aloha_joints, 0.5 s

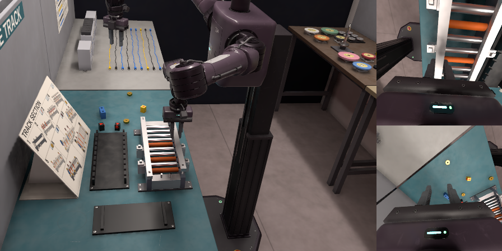R joints 136 49 -143 87 -76 29 58, 515 -389 289, 0 0 -100, -86 50 0, 40. L joints 91 42 -114 134 -72 -16 90, 286 138 102, 0 0 -100, 100 0 0, 20. Torso joints 857. Base. Camera 499 1299 898, -18 -82 -53, -98 17 8
[1.582, 0.725, -1.986, 2.344, -1.264, -0.279, 1.573, 0.18, 2.370, 0.852, -2.492, 1.520, -1.334, 0.500, 1.018, 0.36, 0.857, 0.000, 0.000, 0.000]

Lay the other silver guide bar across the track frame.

[1.576, 0.728, -1.991, 2.341, -1.260, -0.288, 1.566, 0.00, 2.370, 0.853, -2.492, 1.521, -1.334, 0.500, 1.018, 0.36, 0.857, 0.000, 0.000, 0.000]
